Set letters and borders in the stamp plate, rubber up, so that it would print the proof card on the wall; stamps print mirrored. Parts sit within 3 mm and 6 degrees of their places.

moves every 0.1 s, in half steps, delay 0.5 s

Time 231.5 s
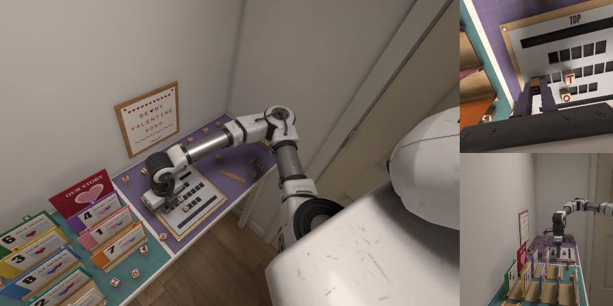C549 R474690343500600500569500572015e554617381

R500500500
hold
hold
hold
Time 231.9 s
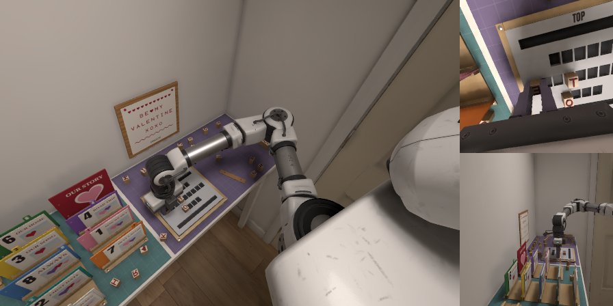C549 R474692343500600500570500572015e554618381

R500500500500500500510
R500500500500500500508
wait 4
R500490500
R500464500
R499448507500502500509
R492454521500508500500
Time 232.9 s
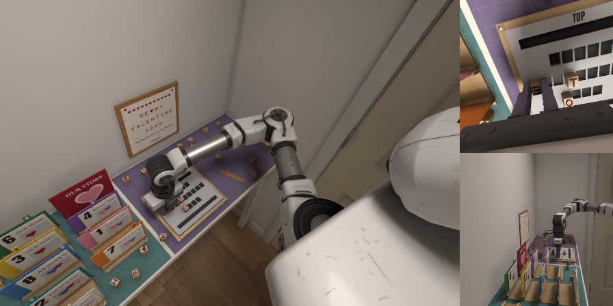C549 R474692343500600500570500572023e554618381

R478470544500520500500
R460484574500534500500
R449494598500544500500
R446502606500548500500
